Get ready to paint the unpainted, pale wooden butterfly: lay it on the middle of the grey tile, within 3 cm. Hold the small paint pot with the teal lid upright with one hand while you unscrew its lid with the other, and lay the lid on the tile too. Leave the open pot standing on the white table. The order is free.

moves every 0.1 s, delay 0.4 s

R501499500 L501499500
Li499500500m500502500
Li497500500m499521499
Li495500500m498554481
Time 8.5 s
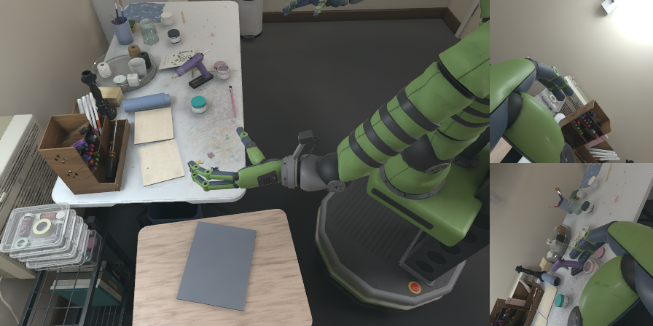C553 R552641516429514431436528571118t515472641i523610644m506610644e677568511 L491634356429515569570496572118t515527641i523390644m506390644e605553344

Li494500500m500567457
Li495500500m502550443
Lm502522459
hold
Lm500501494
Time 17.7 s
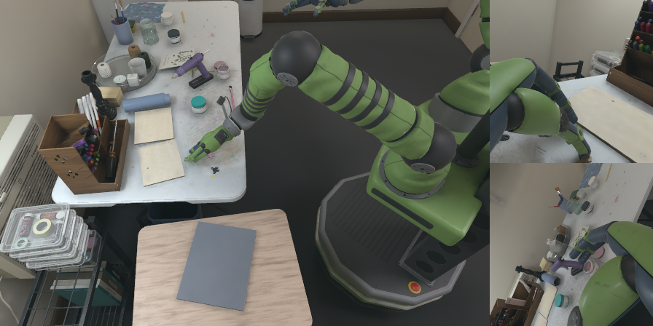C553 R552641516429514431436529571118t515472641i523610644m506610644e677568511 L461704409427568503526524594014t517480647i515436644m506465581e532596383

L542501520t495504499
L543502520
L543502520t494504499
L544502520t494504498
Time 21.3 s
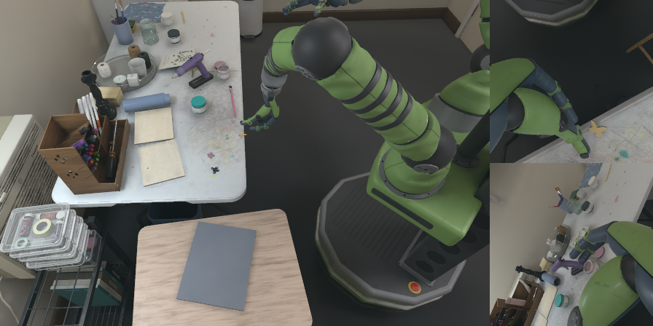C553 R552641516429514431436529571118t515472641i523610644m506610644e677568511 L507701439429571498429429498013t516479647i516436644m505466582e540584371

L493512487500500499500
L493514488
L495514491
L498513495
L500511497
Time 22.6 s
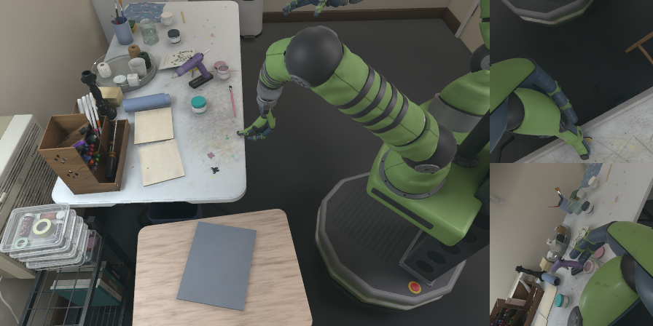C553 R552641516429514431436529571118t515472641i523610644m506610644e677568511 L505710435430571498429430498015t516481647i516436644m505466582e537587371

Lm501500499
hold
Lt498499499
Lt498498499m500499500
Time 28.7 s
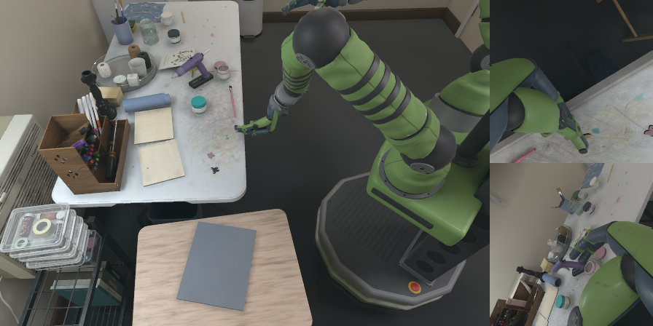C553 R549641515429513431435526571113t515477642i523605644m506605644e674569512 L500701432407536498464407499000t516474647i515458643m506463570e543581376

R455507480505503508500t500511503i499490499m500494499 L494490442495517488500
R463508484504504506500t500494501i500498500m500498500e462515491 L494495451495516489500
R467508485503504506500t500498498e465514489 L495496455495516489500
R469509485503504505500t500502498i500502500m500500501 L494497457496516490500
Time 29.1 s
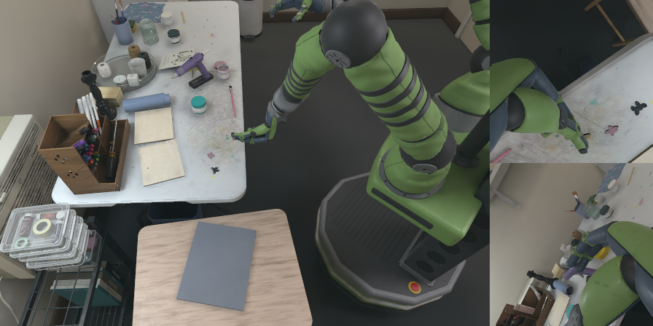C553 R532642508428509432433514573088t515490645i523592644m506593644e658576513 L498693412409541505459409505000t516474647i515458643m506463570e557569359

R471511485503504504500t500521504i499487499m500493499 L494497459496515490500e517496479
R472511484504505503500t500499500i500501500m500501500 L494497460496515491500e513498479
R472512484504505503500t500500499i500500501m500500499 L494497459495515491500e510500480
R472514483504506503500t500491495i501508500m500504500 L495497458495516490500
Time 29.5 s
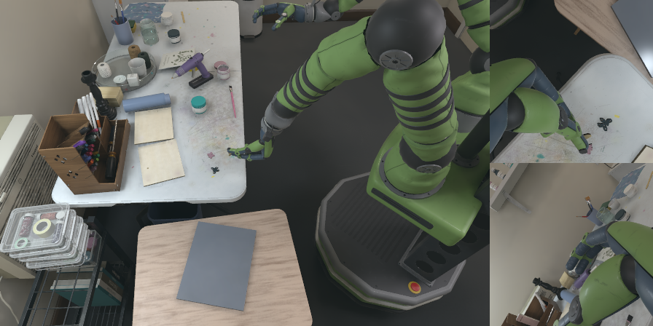C553 R518645503425507435435506576087t515488645i523589644m506590644e646581510 L496692396417553518450416519000t516474647i515458643m506463570e567564351

R472517483504506502500m500502500 L494497456495516489500
R472519482504506501500 L494496456495517489500
R469523479504507500500 L493498449495519487500
R465532474505509499500 L491502439493524484500i502508496m501500497
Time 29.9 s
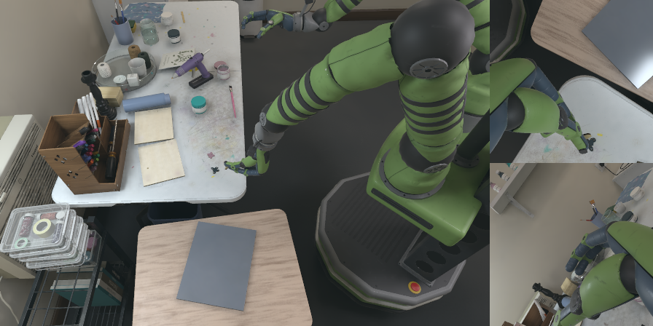C553 R507649498421507439439499579080t515493645i523587644m506589643e636586506 L494692381429564530445424533000t516474647i515458643m506463570e571563344

R463542469506511497500e455528457 L489511430494524484500
R464548466507513495500 L490522427495519488500
R469552465507513493500 L493534431
R475554465507512491500 L495544436498504498500
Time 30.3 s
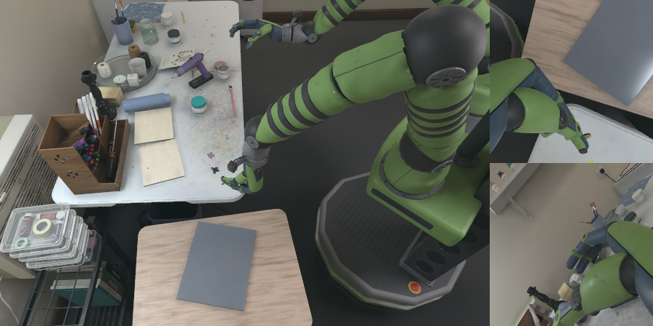C553 R498656493417508445444496583084t515492643i523590643m506590643e625592499 L493692368444574537443432547000t516474647i515458643m506463570e571565340

R481554468507511490500 L496548443
R486549471506509490500 L496547450
R491540477505507492500 L497540459
R495529483503505493500 L498529470
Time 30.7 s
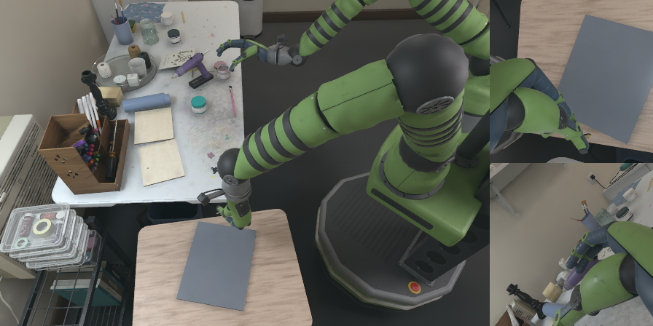C553 R485673482411517457455492589084t515492643i523590643m506591643e611602483 L490700345462582543445442561000t517474647i516458643m507463569e564573331

R498519489 L499518481
R500509495501502498500 L500508491
L501502496
hold
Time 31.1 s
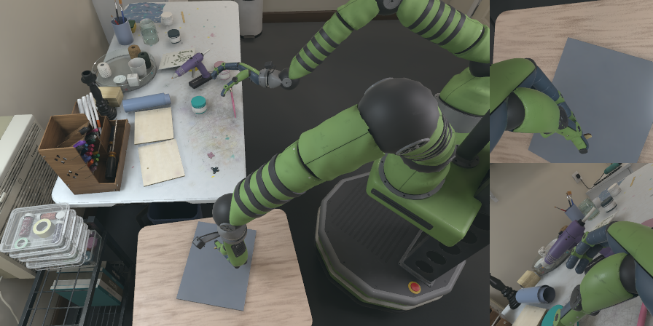C553 R480691473410530468463490593084t515492643i523590643m506591643e604610472 L488717327463582543445443561000t517474647i516458643m507463569e557583323

hold
hold
hold
hold
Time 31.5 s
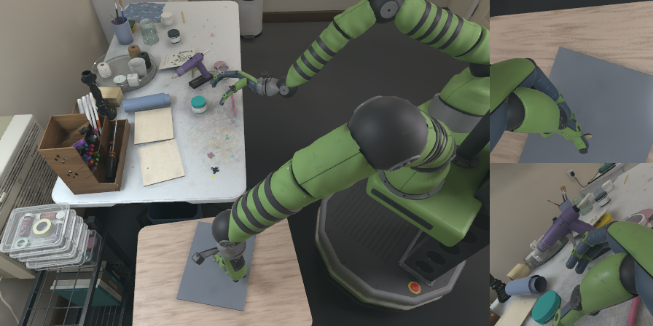C553 R479693472410532470465490593084t515492643i523590643m506591643e603612470 L488719325462582543446443562000t517474647i516458643m507463569e556584322

R502498500
L501498501
hold
R502498500
L502499501
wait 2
R496503498 L501502500
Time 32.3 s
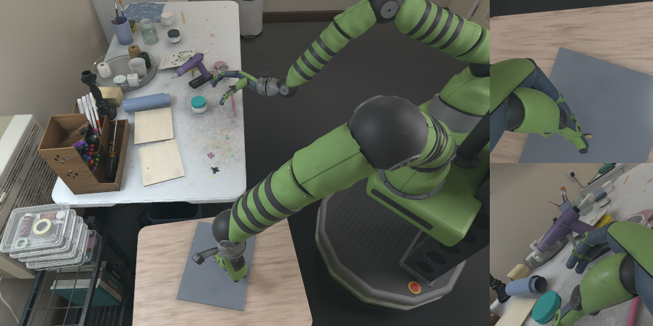C553 R480693472410532470465490593084t515492643i523590643m506591643e604612470 L488719325462582543446443562000t517474647i516458643m507463569e556584322

R489508496 L501507500
R480516492 L500513500
R474520489 L500516500
R473521488 L501515500
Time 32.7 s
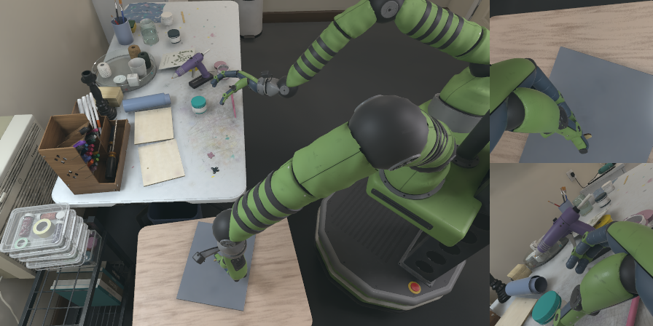C553 R480693472410532470465490593084t515492643i523590643m506591643e603612470 L488719325462582543446443562000t517474647i516458643m507463569e556584322

R474519488500500500500 L501513500
R476516490e491535485 L502511500
R478513491 L501509500
R481509493 L501508500
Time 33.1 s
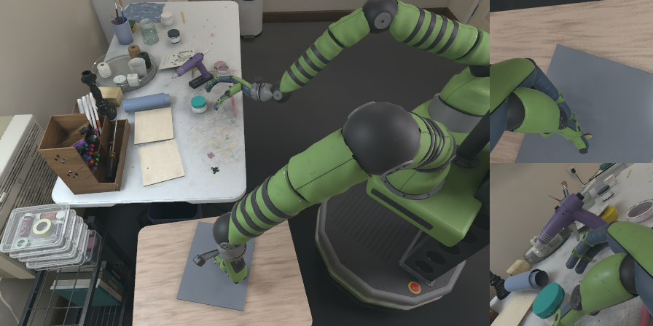C553 R472699469410532469465490593084t515492643i523590643m506591643e600622467 L488724325462582543445443561000t517474647i516458643m507463569e554587321

R484506494 L501507500
R490503496
hold
L501499500
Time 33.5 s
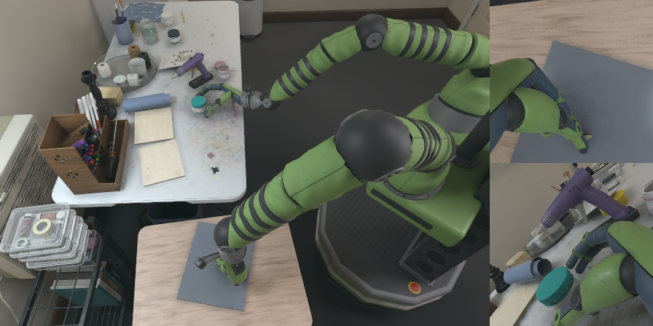C553 R463705465411533469465490593084t515492643i523590643m506591643e597632463 L488729325462582543446443562000t517474647i516458643m507463569e552590320

hold
hold
L501500500
L501502500
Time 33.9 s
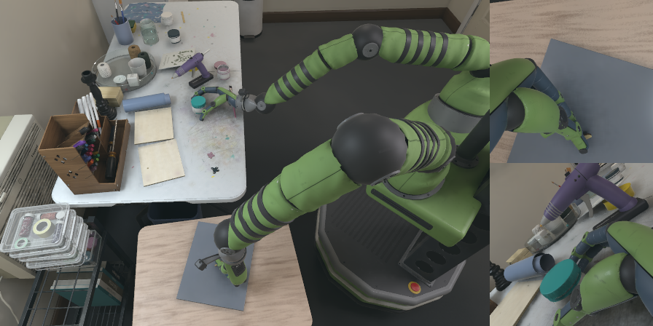C553 R461706465410533470465490593084t515492643i523590643m506591643e596636461 L488730325462582543445443562000t517474647i516458643m507463569e551591320

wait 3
Rt500505501i500495500m500495500 Lt500496500i500503498m500500498
L501500501t500499500i500499500m500500499
Rt500505501i500495500m500495500 Lt500501500m500500499
Rt500505501i500495500m500495500 Lt499502500i500498500m500500499
Rt500505501i500495500m500495500 Lt499502500i500497500m500500499
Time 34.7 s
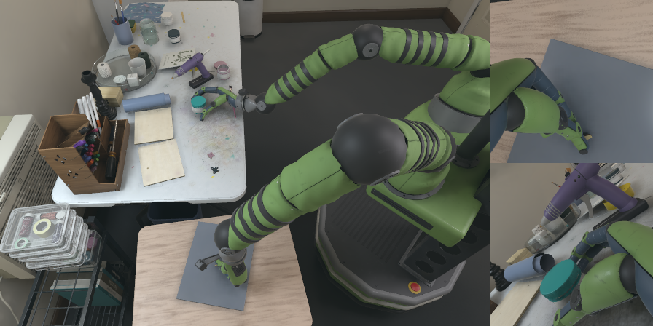C553 R461706465410533470465490593083t515492643i523590643m506590643e596636461 L488730325462582542446443562000t517474647i516459643m507463569e551591320

Rt500505501i500495500m500495500 Lt499503500i500496500
Rt500505500i500495500m500495500 Lt499509500i500483502m500500502
Rt500505500i500495500m500495500 L501500500t498514500i500473502m500504506
Rt499500500i500495500m500500501 Lt498511499i499470502m500503506
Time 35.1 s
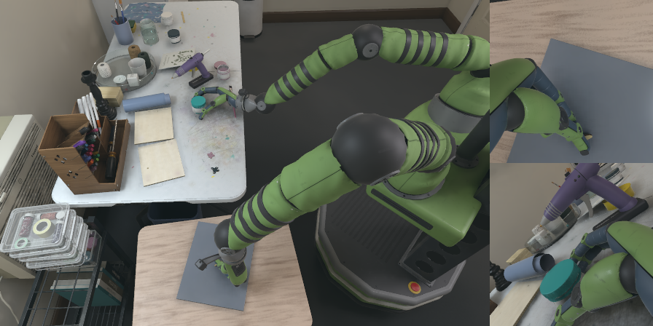C553 R461706465410533470465490593068t515499645i523582643m506582643e596636461 L488730325462582542446443562001t517477647i516458642m507463569e551591320

Rt500508501i499495499m500497499 Lt498502500i498470504m500500505
Rt501531503i498482496m500489497 Lt498496500i497472505m500499505
Rt503555498i497470490m500482494 Lt498494500i497472505m500500503
Rt503560494i497465487m500479493 L504505498501500499500t499495500i497471506m500500503
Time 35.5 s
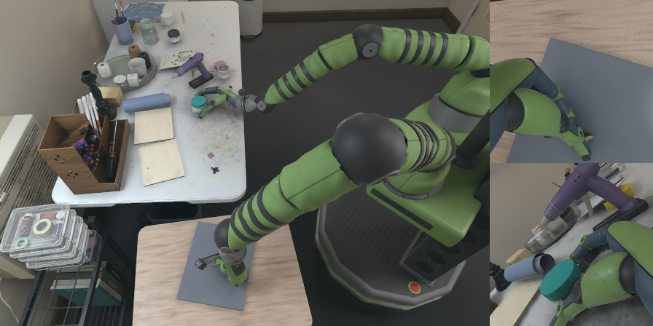C553 R461706465410532470465490593059t516504646i523578644m506580644e596636461 L487729326462582543446443562014t517487647i517451639m506466573e551591320

Rt503557492i497462486m500476492 Lt499496500i497470507
Rt504554492i496460485 Lt499497500i497469507
Ri496460485m499474492 Li497468507
Rt506552492 Li497467507
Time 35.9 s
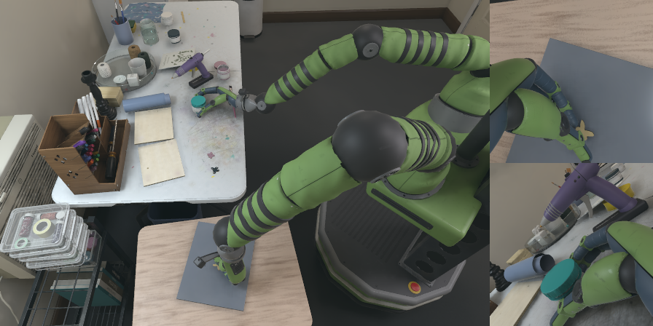C553 R461706465410532470465490593049t514515648i523578644m506581644e596636461 L487728326462582542446443562016t516485647i516443639m506465576e551590321

Li497466507
Li497465506
hold
Li498464505
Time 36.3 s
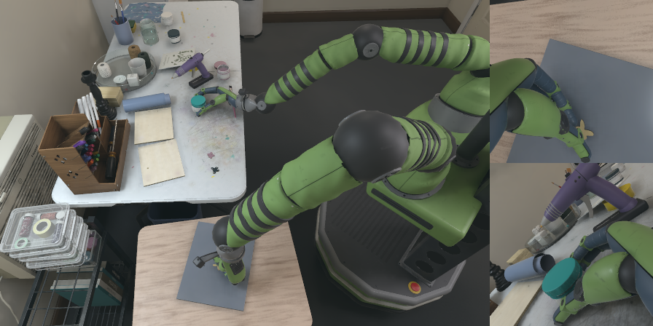C553 R461706465410533470465490593047t513518649i523578644m506581644e596636461 L487728326462582542446443562015t516483647i516442640m506464577e552590321

L505508499
L506508498
L507507497i498463504
L509506495
L510504493i497463503
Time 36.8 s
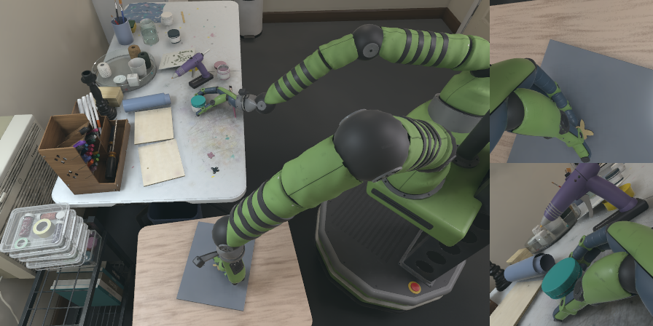C553 R461706465411533470465490593044t514520650i524578644m506581644e596637461 L487728326462582542446443562015t516483647i515441642m506464577e552590321

Rt506549490 L511500492
L510495493
L510487494500500499500
L508478495498500498500i498473502
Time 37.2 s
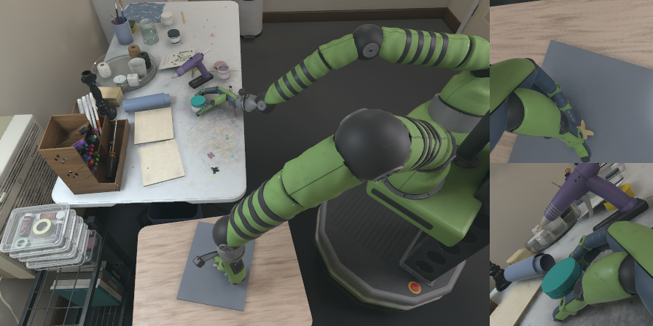C553 R461706465411533470465490593044t514520650i524577644m506581644e596637461 L487727325462582542446443562017t516483647i515437644m506464577e553589320

Rt506550492 L507470496494500493500i499481501
L503465499487500488500i500494500
R501499500 L500462501483500484500i502520499
L499465503481500484500i502528498
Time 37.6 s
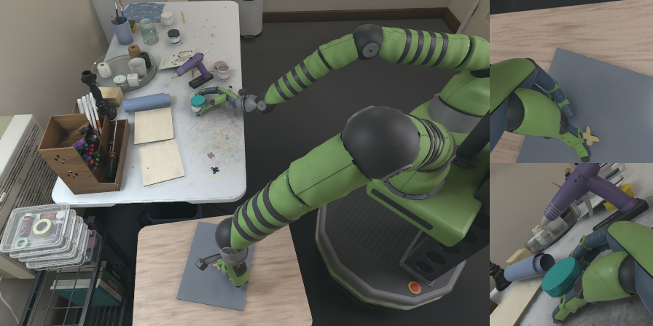C553 R461706465411533470465490593047t515518648i524579645m506582645e596636461 L490724323463583542446444562026t516483647i514420646m506464577e556586321

L499471502483499485500i502524497
L499478502487500489500
L500485500491500493500
L501492500496500496500
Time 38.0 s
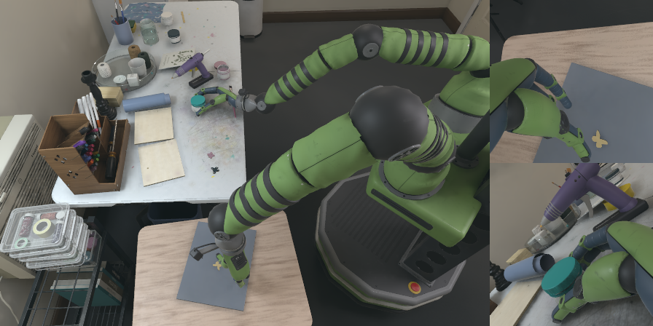C553 R461706465410533470465490593046t516519649i524579645m506582645e596636461 L491713322474592530439461569027t516483647i514419646m506464577e555581328

hold
hold
hold
Lm500502504
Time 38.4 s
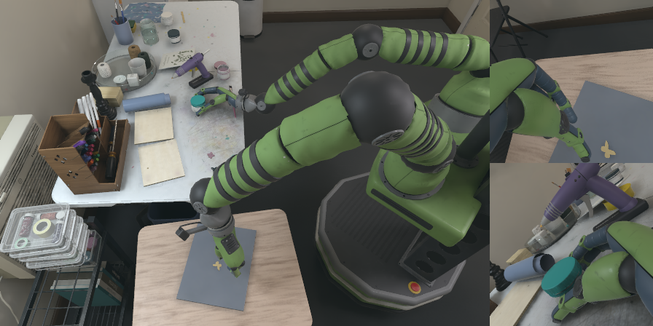C553 R461706465410533470465490593046t516519649i524579645m506582645e596636461 L491707321486598516436479573018t516483647i515436644m506464577e553581332

Lt499504500i500494501m500502509
L501499500t499518501i502478503m499496529
Lt499530499i505464502m499470553
Lt500533496i507463499m500433555
Lt500529493i506476497m501438535
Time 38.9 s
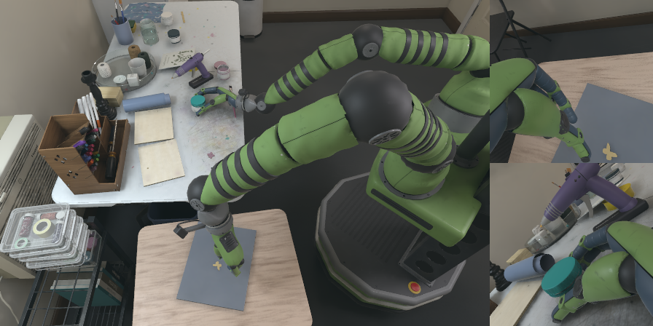C553 R461706465410533470465490593046t516519649i524579645m506582645e596636461 L491706321487598516435480573018t516483647i515436644m506465578e553581332

Lm501456509
Lm501481500
hold
L501498502t500496501i500502500m500504500
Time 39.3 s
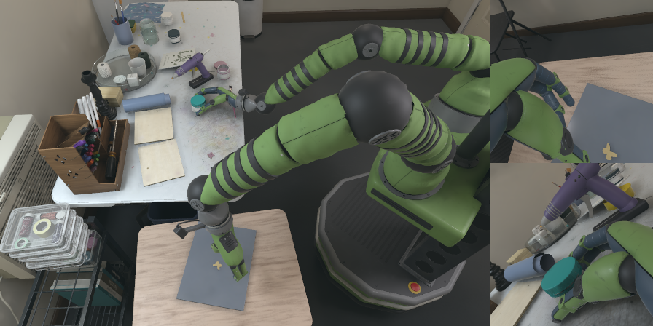C553 R461706465410533470465490593046t516519649i524579645m506582645e596636461 L491706321487598516435480573092t516515645i521396646m505420641e553581332

L499494509499504500500t500490502i500508500m500512500
L497488518498509500500t500488504i500512500m500512500
L493478532497516499500t500489502i500512500m500512500
L491470544496522499500t500490500i500512500m500512500
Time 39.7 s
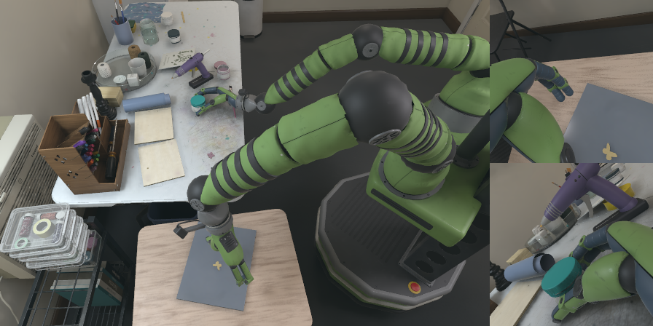C553 R461706465410533470465490593046t516519649i524579645m506582645e596636461 L491706321487598516435480573118t515527641i523390644m506390644e553581332

L487462557495528499500t500494498i500512500m500511500
L487459564495532498500t500496499i500505500m500505500
L485459571494534498500t499495500i500505500m500503500
L484462573494534498500t500489503i499508499m500504499
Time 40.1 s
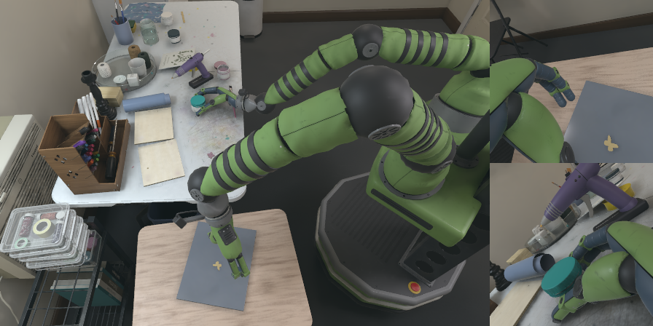C553 R461706464410533470465490593046t516519649i524579645m506582645e596636461 L490702328489598515444482581093t516513645i523404644m506406644e554579335

L484471578493535500500t500502499i500502500m500501500e492498520
L484479580494535502500t500503498
Rt505549492m499474493 L485489582494535503500i500497500
L485495583494534504500
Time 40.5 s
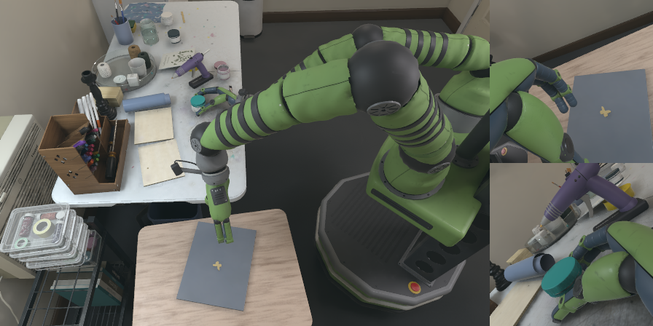C553 R461706464410533470465490593046t516519649i524579645m506582645e596636461 L486690349496599511476488596079t515508645i523413644m506414644e556574343

L485498583494534504500t500498500
L485499583494533505500t500497500
L485499583494534504500t500497501
L485499583494534505500t500497501i500503500m500501500
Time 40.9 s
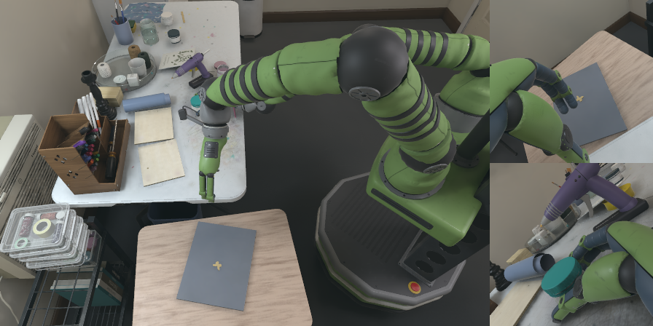C553 R461706464410533470465490593045t516520649i524579645m506582645e596636461 L480683378498600504521497598079t515509643i523414644m506415644e551575350

L484499583494534505500t500479505i499515499m500508499e478521533
L485499582494534505500t500499500i501500500m500499500
L485499582494534504500
L485500582494534504500i501491501m500495500
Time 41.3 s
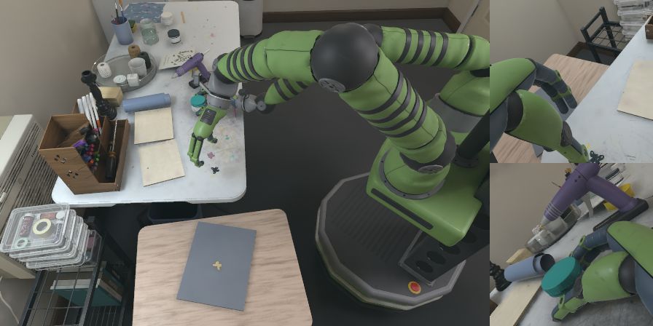C553 R461706465410533470465490593045t516520649i524579645m506581645e596636461 L475683402494600499552504585076t515506644i523414643m506415644e544580361

L485503581495532505500
L486506579496528505500
L487509573498524505500
L489510564499519505500e487527533
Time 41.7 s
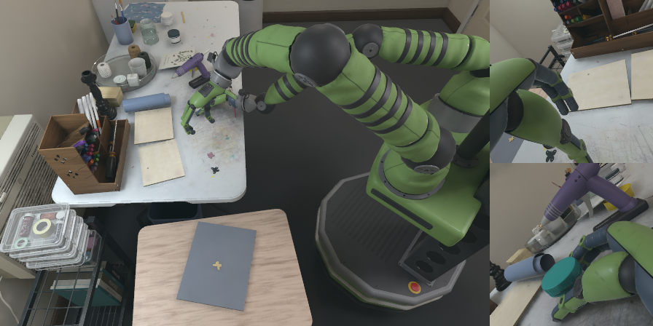C553 R461706465410533470465490593045t516520649i524579645m506581645e596636461 L469683429489599494581512558071t515502645i523416643m506415644e537587373

L491509548500514504500
L494506534500510503500
L496503518
hold
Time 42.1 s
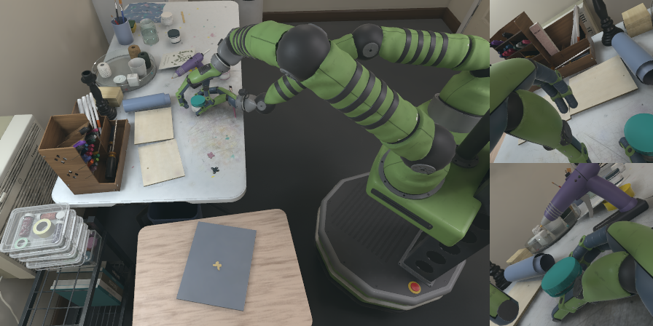C553 R461706465410533470465490593045t516520649i524579645m506581645e596636461 L464685455482598494594519529074t515504644i523414644m506414643e533595386

hold
hold
hold
hold
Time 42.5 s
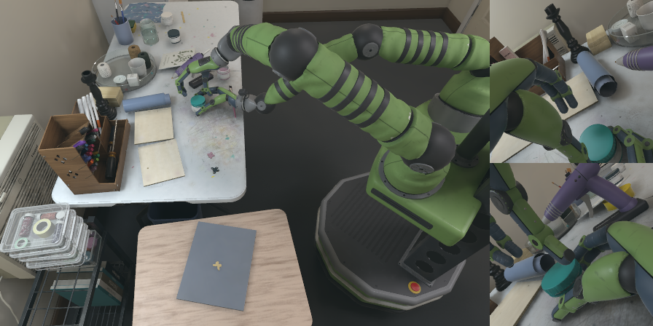C553 R461706465410533470465490593045t516520649i524579645m506581645e596636461 L462688467479598496596522518074t515504644i523414644m506414643e531599391

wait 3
L502507500
L502516500500500501500
L502524500
L501525501
L501523501
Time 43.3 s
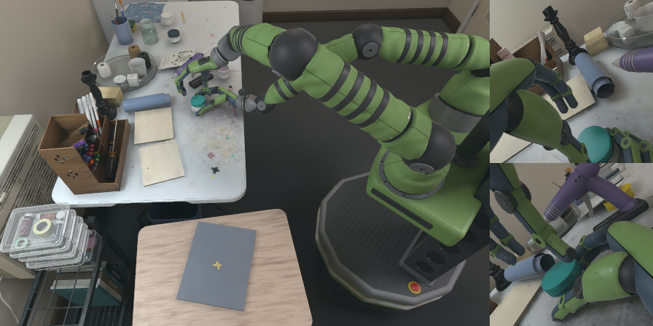C553 R461706465410533470465490593045t516520649i524579645m506581645e596636461 L461688467478598496596522518074t515504644i523414644m506414643e531599390

L501520500
L501514499
hold
hold
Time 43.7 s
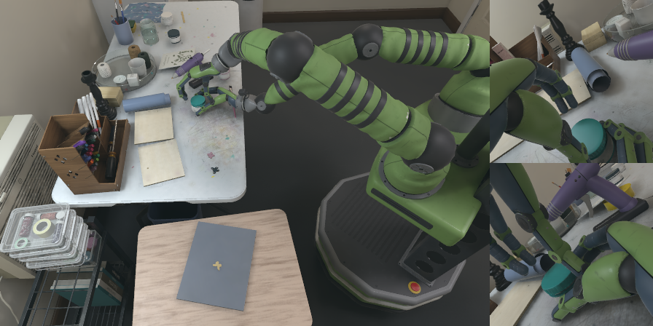C553 R461706464410533470465490593045t516520649i524579645m506582645e596636461 L461696467478597496596522518075t516504644i523414644m506414643e530603392

hold
Li500503500m500503501
Li500505500m500505500
Li500505500m500505500
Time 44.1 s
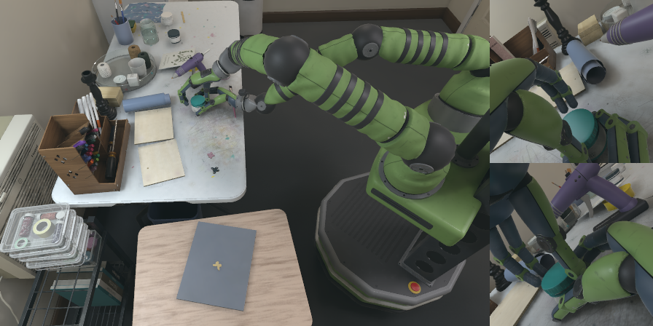C553 R461706464410533470465490593045t516520649i524579645m506581645e596636461 L461700467478597496596523518075t515504644i523414644m506414643e529605393

Li500505500m500505500
Li500505500m500505500
Li500505500m500505500
Li500506500m500505500
Li500506500m500505500
